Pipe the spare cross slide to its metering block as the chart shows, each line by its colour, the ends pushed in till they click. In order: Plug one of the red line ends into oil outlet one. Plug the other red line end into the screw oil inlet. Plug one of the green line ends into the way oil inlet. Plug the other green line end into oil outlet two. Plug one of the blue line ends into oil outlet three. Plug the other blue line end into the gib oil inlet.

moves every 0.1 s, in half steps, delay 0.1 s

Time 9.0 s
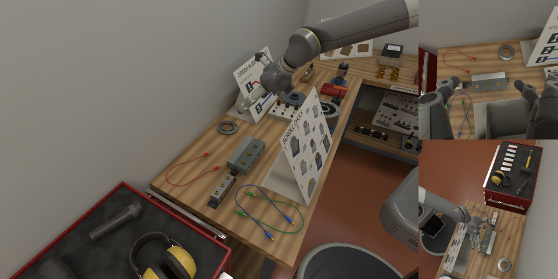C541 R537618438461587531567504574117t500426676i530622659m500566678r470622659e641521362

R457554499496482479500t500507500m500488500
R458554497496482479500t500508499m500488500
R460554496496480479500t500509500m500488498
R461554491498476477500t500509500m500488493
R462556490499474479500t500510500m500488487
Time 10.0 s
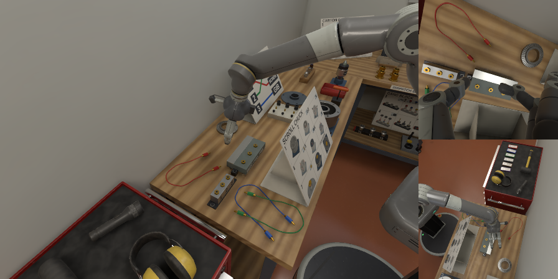C541 R515649434488598516529488595056t500450675i530622659m500529660r470622659e606543380

R461556494499478489500t500512484m500496500
R462556492499478489500t500511489
R466554488499476486500t500509494
R468556482500474484500t500507498
R472558477501472483500t500506500
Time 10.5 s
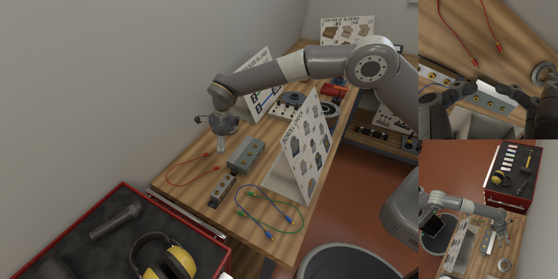C541 R505665431499599514505487599033t500468657i530622659m500524660r470622659e592559385

R477558474500470482500t500505501
R485552475500472484500t500504500i500502498m500497499r500502498
R489548478500478487500t500506498i500499501m500491496r500499501
R493536487502488491500t500501499i500502498m500497499r500502498
R495524493501496496500t500500501i500504497m500503501r500504497
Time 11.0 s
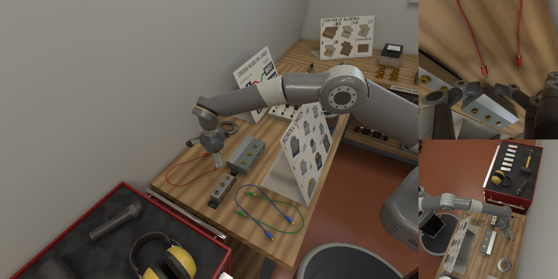C541 R500679425510598514479488597021t500475657i530621660m500519658r470621660e580576383

R498512499500498500500
Rt500499501
Ri500501499r500501499
hold
hold
R500508500
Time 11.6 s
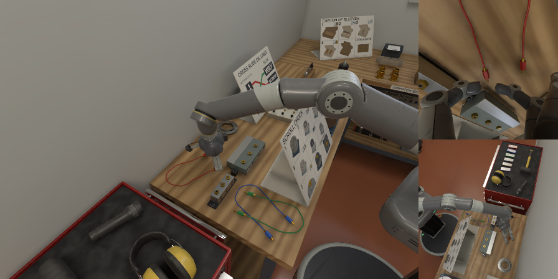C541 R499682424511598515477488597026t500474658i530625657m500524660r470625657e579579382

R496520499
R494530498
R493534496
R494532498
R496528499
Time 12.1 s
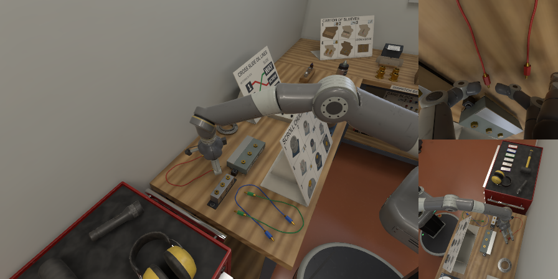C541 R498688424511598515477488597026t500474658i530625657m500524660r470625657e577583382

R499522502
R500514500
R501508498
R501504498
R500502500
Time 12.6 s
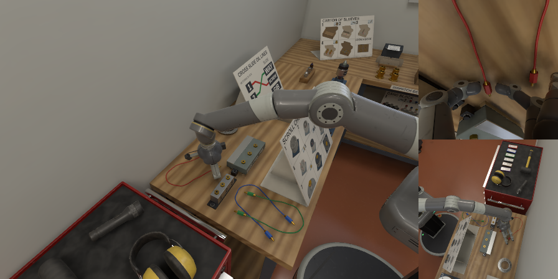C541 R498693424511598515477488597026t500474658i530625657m500524660r470625657e576587383

Rt500501500m500499500
Rt500505500m500495500
hold
Rm500495500
Rt500503500m500495500
Rt500503500m500495500
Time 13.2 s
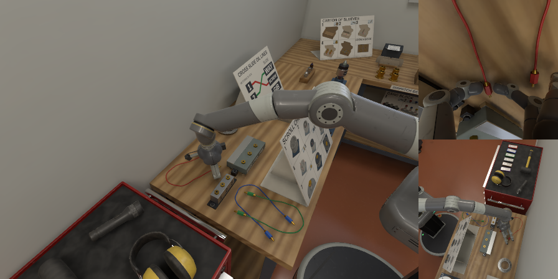C541 R498693424511598515477488597018t500479658i530625657m500519660r470625657e576587383

Rt500503500m500495500
Rt500504500m500495500
Rt500499500m500499500
Rt500501498i500498502m500497498r500498502
Rt500503497i500493506m500493496r500493506
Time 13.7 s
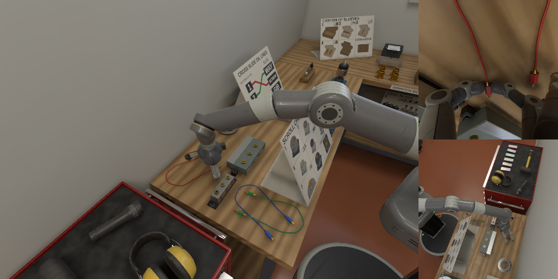C541 R498693424511598515477488597010t500481659i530625657m500514661r470625657e576587383

Rt500505497i500493506m500491495r500493506
Ri500492506m500493496r500492506
R500496500t500506498i500492506m500492496r500492506
R500492500i500492506r500492506
R500484500i500492505r500492505
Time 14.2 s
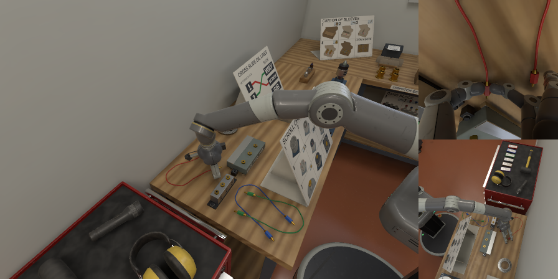C541 R498693424511598515477488597007t500482657i530615665m500512659r470615665e576587383

R502478501i500492505m500491495r500492505
R502474501i500492505m500490495r500492505
R500472500t500505498i500492505r500492505
R500478500i500493504r500493504
R500490500
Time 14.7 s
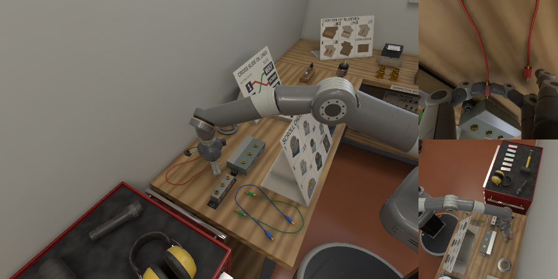C541 R498687424510598515477488597007t500483657i530603673m500512660r470603673e577583382

hold
Ri500498501r500498501
hold
R497492495499500502500t500512494i500501499m500481488r500501499
R492484488496500507500t500519489m500471479
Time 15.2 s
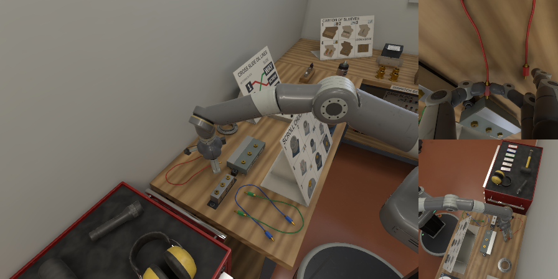C541 R498686424511598515477488597007t500483657i530598675m500512660r470598675e577583382

R479474472494498521500t500521486i500500499m500467474r500500499e525450513
R465466454488498534500t500522486i500498501m500466473r500498501
R456462441483502543500i500497501r500497501
R451460434481506549500i500497501m500466472r500497501
R451458434481512552500
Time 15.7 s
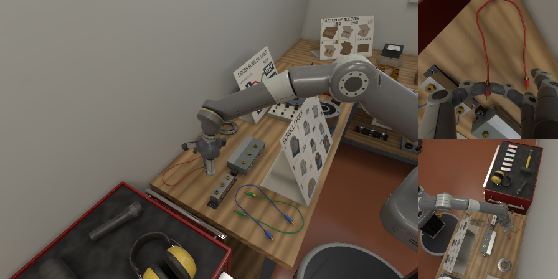C541 R488678412483598505480492598005t500484658i530597675m500512661r470597675e585570385

R455456438481518552500
R461456443482524550500
R465456448482528547500
R470460455483532546500
R476464463485534544500
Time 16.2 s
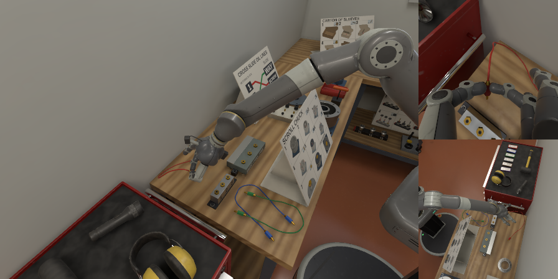C541 R476666396441581499503503600005t500484658i530595676m500512661r470595676e596555386

R485470467487538541500
R493476477492540538500
R498480483496542533500
R506486489499542530500
R514492496503542528500
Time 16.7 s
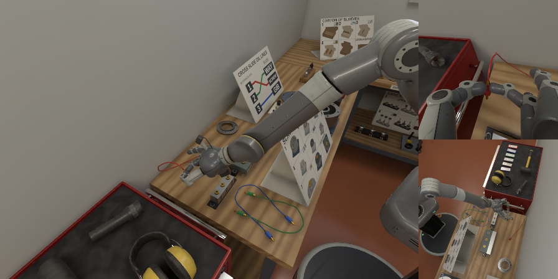C541 R472658390420557520535518592005t500484658i530595676m500512661r470595676e596547370

R520500498505544525500
R528506497509544520500
R534510497515544517500
R541514497519544515500
R548520495523544513500
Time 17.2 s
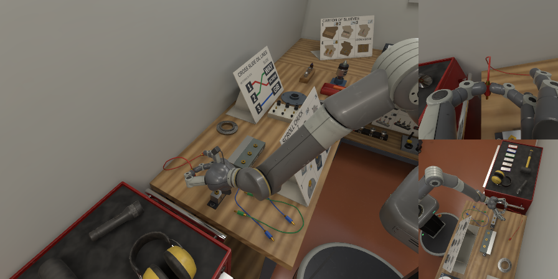C541 R480658390425537554564522574005t500484658i530595676m500512661r470595676e589550349

R554524490528544510500t500521486i500499501m500465471r500499501
R561528485535542505500
R559532481537536502500
R552536478535528498500
R537536483528518497500
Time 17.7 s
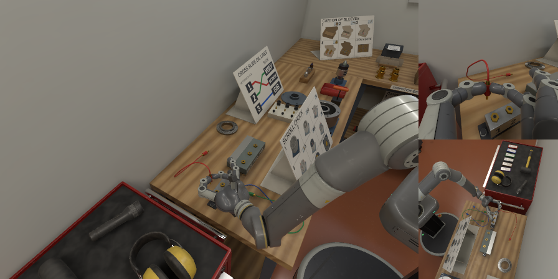C541 R496664387448513584585508551005t500484658i530594676m500512661r470594676e579566328

R520532491517510498500
R508522496507506498500
hold
hold
hold
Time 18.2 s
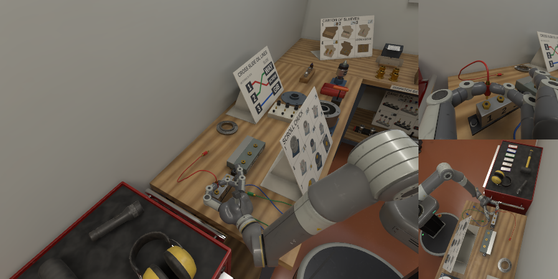C541 R500670385454504589589501546005t500484658i530594676m500512661r470594676e575578320

R498506499506498502500
R498512499510498503500
R500514497
R500510500
R502508501
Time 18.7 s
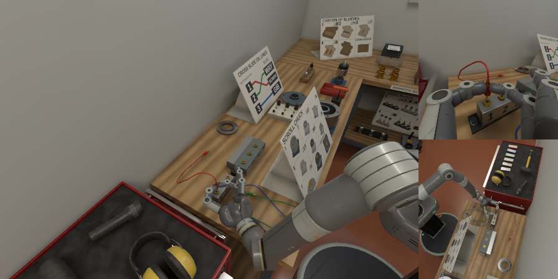C541 R500672385454500589589500546005t500484658i530594676m500512661r470594677e574582318

R502508501
R500508500
R500506500
R500504500
R500504500
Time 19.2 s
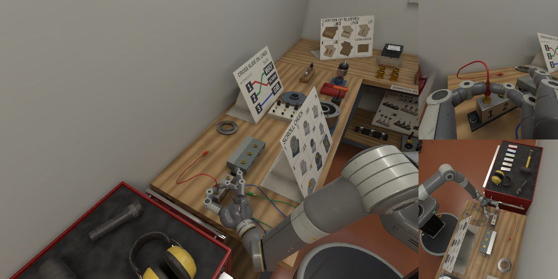C541 R500674385454500589589500546005t500484658i530594676m500512661r470594677e574584318

R500504500t500521487m500465470
hold
R500502500
hold
hold
R500506500
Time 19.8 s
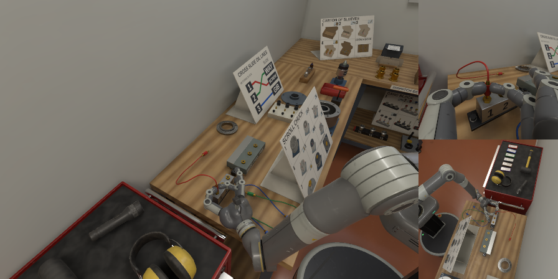C541 R500674385453500589589500547005t500484658i530594676m500513661r470594677e573585318

R500512500
R500516500
R500518500
R500518500
R500522500
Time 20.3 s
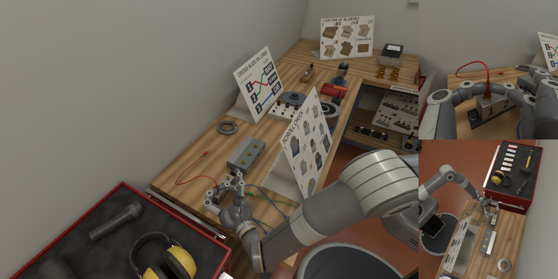C541 R500676385453499589589500547005t500484658i530594676m500513661r470594677e573587318

hold
R500514500t500521485m500466473
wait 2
R500510500t500511493m500480488
R500508500500500500500t500499500m500499500
Rt500498500m500501500
R501506498t500499500
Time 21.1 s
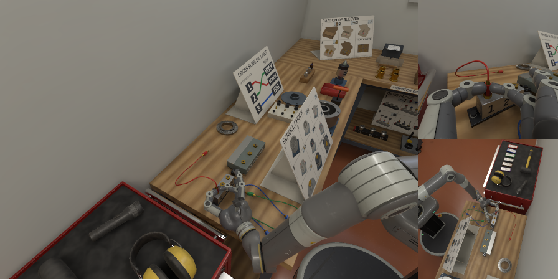C541 R500677385453499588588500547006t500484658i530594677m500513661r470594677e573588317

R505494491t500498500m500501500
R510478482496502499500t500497500m500502500
R510448488485504493500t500490500i500513494m500511499r500513494e527424501
R506424502475506490500t500492500i500517491m500510499r500517491e540384530
R495412525469508488500i500517490m500507499r500517490e544372567
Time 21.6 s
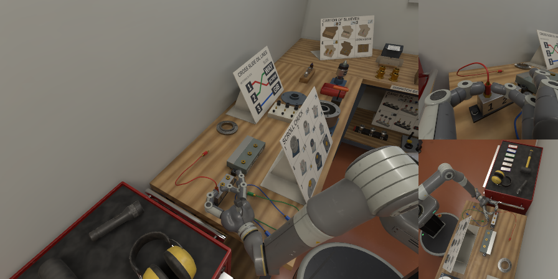C541 R501673382455505589589500546014t500480658i530597676m500517661r470597676e576580317

R486414545464508484500i500514490r500514490
R477426564462508480500i500514489r500514489
R472438575465508477500i500511491r500511491
R467468584467504473500i500507494r500507494
R465506590470498470500
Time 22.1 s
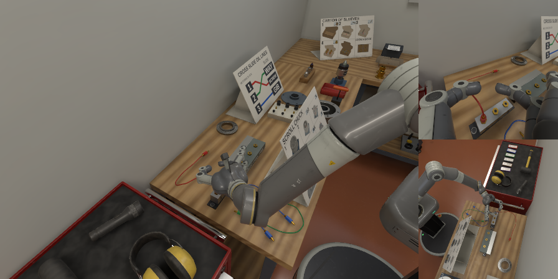C541 R497652395465540585592499538027t500474658i530621660m500524660r470621660e588552339

R470536594473494470500i500502499r500502499
R477556595477490471500
R483558594477488474500
R484548598475486477500
R486536602472484480500
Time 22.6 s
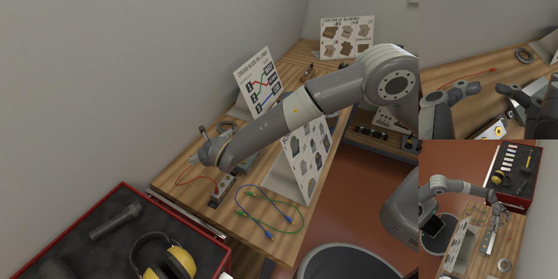C541 R490662420477567570588484545027t500474658i530625657m500524660r470625657e585557364

R488532604473480483500
R486538600476476488500
R486548597478472492500
R489554584483472496500
R491556568487476500500
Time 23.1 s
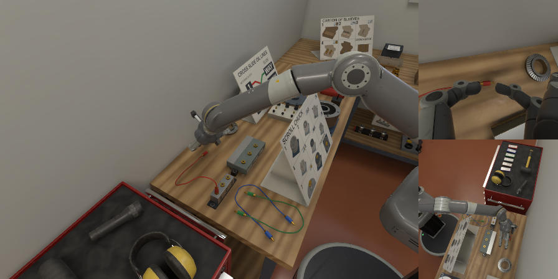C541 R486672447476584548575484565027t500474658i530625657m500524660r470625657e589571393

R494550542492484501500
R498540519497492500500
R500524503
R500510497500498500500
R501502498
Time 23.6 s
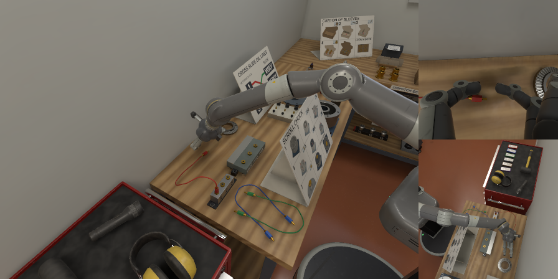C541 R484683458471587539566489574027t500474658i530625657m500524660r470625657e590583404

hold
hold
R501512498
R503528500500502500500
R503538500
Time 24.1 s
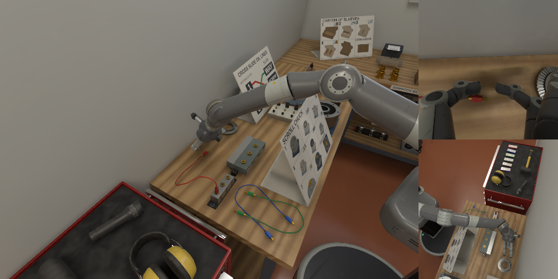C541 R484685458471588539566489575027t500474658i530625657m500524660r470625657e590584404

R501534498
R503526497
R504516495
R508508491
R513502484
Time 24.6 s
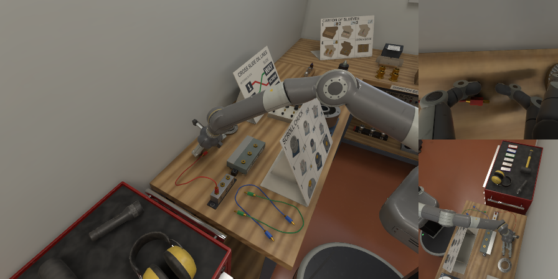C541 R485693457471588539566489574027t500474658i530625657m500524660r470625657e589587404

R516502480
R519502477
R519500474
R519500474
R520500475
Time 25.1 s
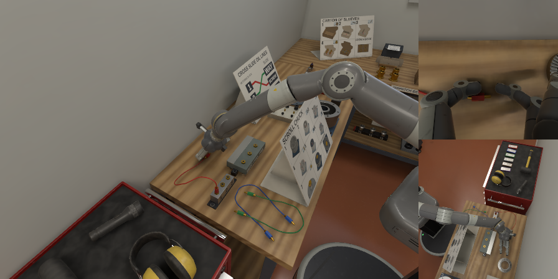C541 R490693451471587539566489574027t500474658i530625657m500524660r470625657e590580402

R520500475
R516500477
R512500482
R509500486498500499500
R506498492
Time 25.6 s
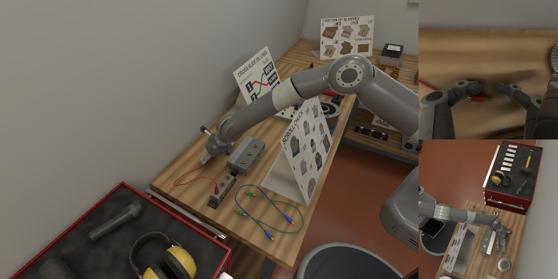C541 R494693445471587539566489574027t500474658i530625657m500524660r470625657e591574399

R500488500
R496474505
R496472502502492494500
R498476496503480484500
R499488489503466474500
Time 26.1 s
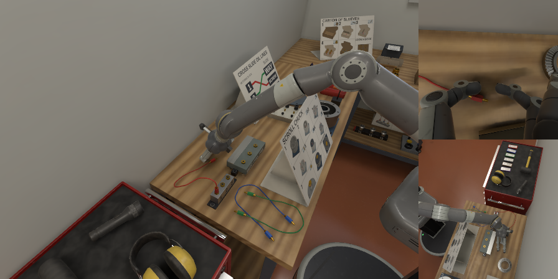C541 R494688444473588538562486577027t500474658i530625657m500524660r470625657e593572400

R499498486504454467500
R500500482502446463500
R500494482499444463500
R500488484497444466500
R503486487497444466500
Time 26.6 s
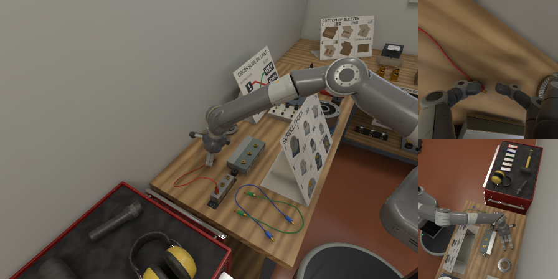C541 R494686439486595529513472595027t500474658i530625657m500524660r470625657e593579405

R505488491495442468500
R505492494492442468500
R507494498492446472500
R507492498492454478500
R507492498494466485500
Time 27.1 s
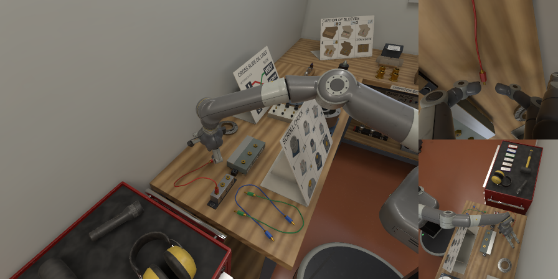C541 R496683437501598520455483588027t500474658i530625657m500524660r470625657e590590406

R504494498498480490500
R501498498499490494500
hold
hold
hold
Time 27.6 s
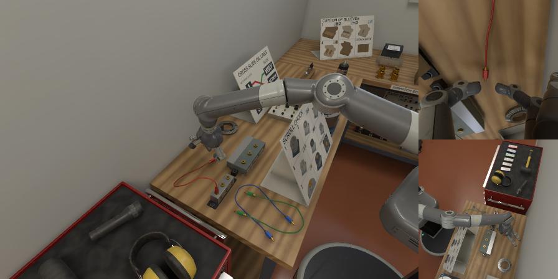C541 R496682437504598518442488581027t500474658i530625657m500524660r470625657e588593405

R496510499500502500500
R491524495
R491532492500502500500
R492532494
R494528498
R497526497
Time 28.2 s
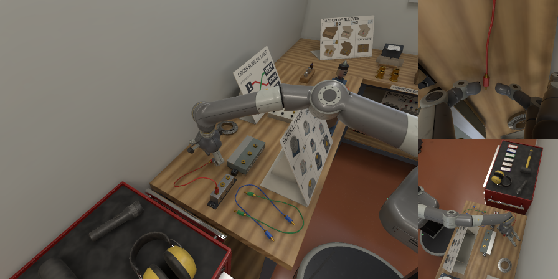C541 R494689436505598518444488582027t500474658i530625657m500524660r470625657e585598404

R498518499
R500510500
R502506501500502500500
R502504501
hold
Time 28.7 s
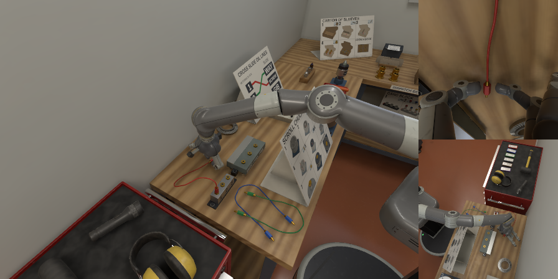C541 R494693435505598518444488582027t500474658i530625657m500524660r470625657e584601403

Rt500504500m500496500
Rt500505500m500495500
hold
Rt500504500m500495500
R500500500t500503500m500495500
Rt500503500m500495500
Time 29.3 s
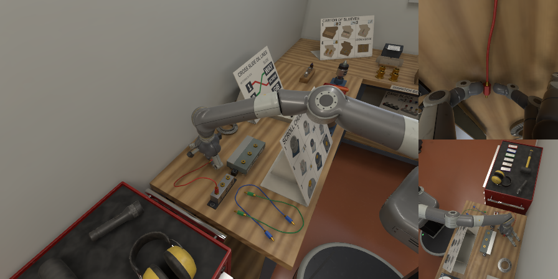C541 R494693436505598518444488582017t500479658i530625657m500519660r470625657e584601403

Rt500504500m500495500
Rt500504500m500495500
Rt500499500m500499500
Rt500501498i500499501m500497497r500499501
Rt500502498i500496503m500495497r500496503
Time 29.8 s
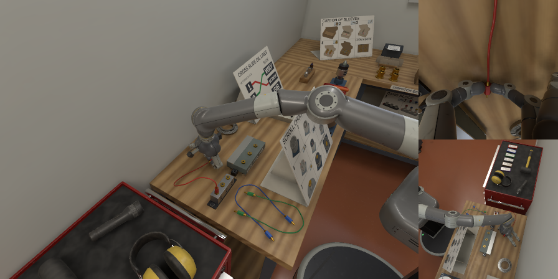C541 R494693435505598518444488582009t500482659i530625657m500514661r470625657e584601403

R500496500t500504498i500495505r500495505
R500488500i500495504r500495504
R500480500i500493506r500493506
R502476501i500493506m500494498r500493506
R500472500t500504498i500493505m500493497r500493505
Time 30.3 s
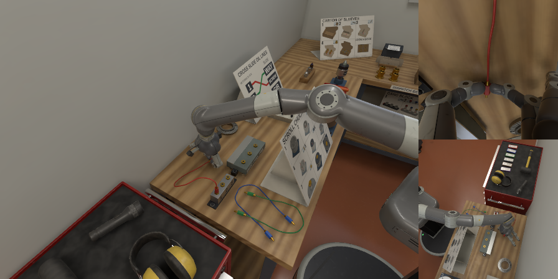C541 R494691435505598518444488582007t500482658i530618662m500513660r470618662e584600403

R500472500t500505498i500497502r500497502
R500482500t500506497i500498501m500492496r500498501
Ri500495503m500491495r500495503
Rt500506497i500493505m500490495r500493505
Ri500492505r500492505
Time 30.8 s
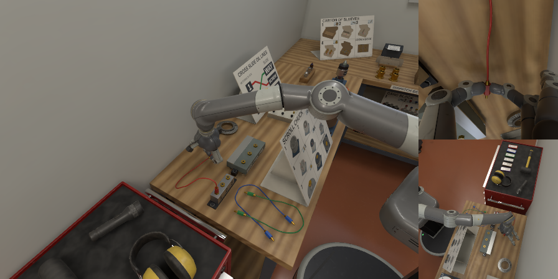C541 R494686436505598518444488582007t500483658i530611668m500512660r470611668e585597403

R501498498t500507496i500495503m500488494r500495503
R503492500504506501500t500508496i500502498m500488493r500502498
R504484498510514503500t500509496i500504497m500487493r500504497
R509482495519528508500t500509495i500504497m500486492r500504497
R516484493528542510500t500509495i500503498m500485491r500503498
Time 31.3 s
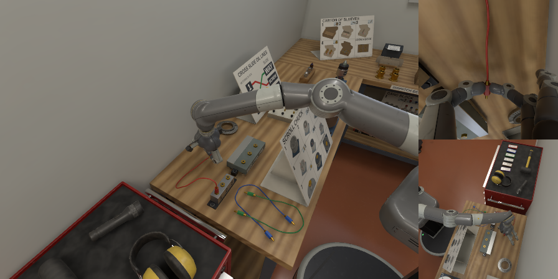C541 R494684435505598521449484584006t500483658i530606671m500512660r470606671e586594403

R518484491533548514500t500510495
R519486490535550521500t500510494m500484490
R523484491537548525500m500483489
R525480492535546526500
R526478493534544531500t500511493m500481488
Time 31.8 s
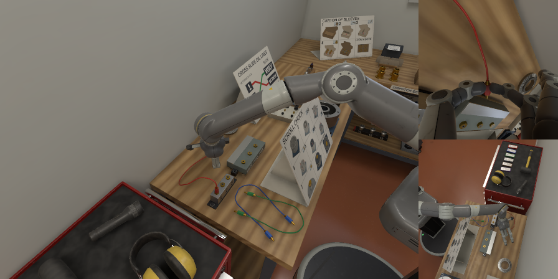C541 R499680434505588548494452588006t500483658i530609669m500512660r470609669e586578395

R529476493535540533500
R532474495535536533500t500512493i500499501m500480487r500499501
R535476498535534536500
R538482500535532536500t500513492i500498501m500479486r500498501
R541484500534530538500
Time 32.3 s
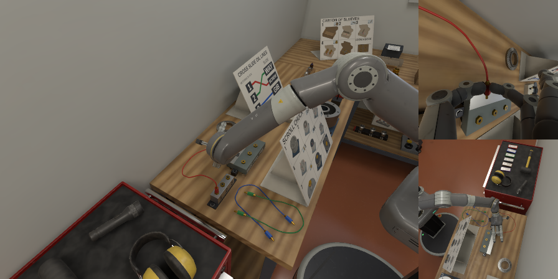C541 R508673433502568573542433561006t500483658i530609669m500512660r470609669e585565380

R544488503535530539500t500514492i500498501m500477485r500498501
R545492505535528539500
R545494505534524541500t500515491i500498501m500476484r500498501
R546496504534520543500
R547496502533516548500i500498501m500475482r500498501
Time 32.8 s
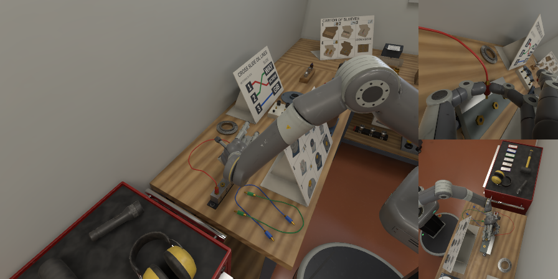C541 R520669435502542591578443525006t500483658i530606671m500512661r470606671e581564365

R547496502532512547500
R547494502530510548500t500516490i500498501m500474481r500498501
R544494500529506550500
R540500499526502544500t500517489i500498501m500473479r500498501e480534461
R533508498521500535500
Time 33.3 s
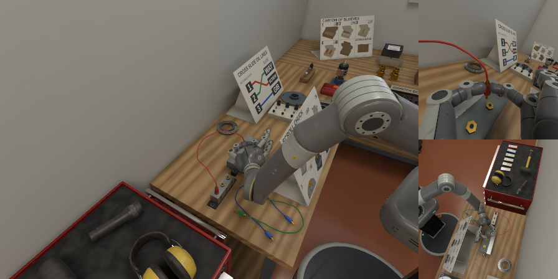C541 R533667435499514599598480504005t500484658i530603672m500512661r470603672e576569350

R520514501514500521500i500498501m500471478r500498501
R511518499507500511500
R504512498503502505500t500518488i500497502m500470477r500497502
R502504501
Rt500519487m500469476
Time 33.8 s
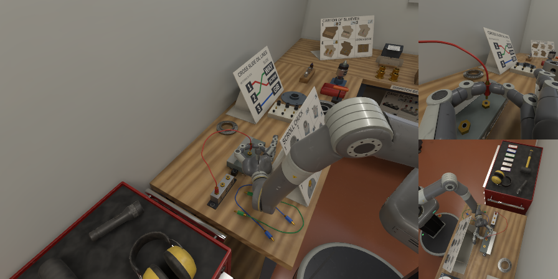C541 R538670435497502600600499503005t500484658i530601673m500512661r470601673e572577345

hold
Rt500520487i500498501m500468475r500498501
hold
Rt500521486i500497501m500467473r500497501
hold
